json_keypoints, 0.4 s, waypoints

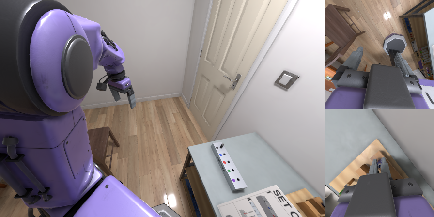R 580 -598 80, 33 8 -94, 22 -98 0, 12. L 382 411 422, 0 0 -100, 0 -100 0, 94. Base. Camera 122 42 756, 63 37 -68, 51 -86 0
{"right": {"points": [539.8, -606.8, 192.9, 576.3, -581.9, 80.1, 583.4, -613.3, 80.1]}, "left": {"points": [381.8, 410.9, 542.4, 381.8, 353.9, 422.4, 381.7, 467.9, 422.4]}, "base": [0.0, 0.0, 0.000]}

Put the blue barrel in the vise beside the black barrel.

{"right": {"points": [540.2, -605.4, 233.8, 578.1, -586.4, 121.1, 582.6, -606.2, 121.1]}, "left": {"points": [381.7, 411.1, 542.4, 381.7, 354.0, 422.5, 381.7, 468.0, 422.4]}, "base": [0.2, 0.0, 0.000]}
